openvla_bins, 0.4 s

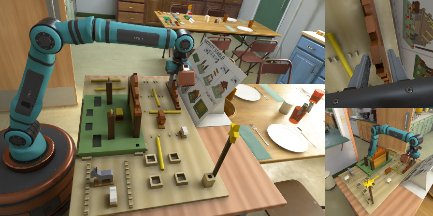R 61 -116 1048, -14 79 60, 97 -1 23, 32. Base. Camera 1530, 14 -79 -60

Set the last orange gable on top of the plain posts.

128 128 128 129 128 128 74 128 128 128
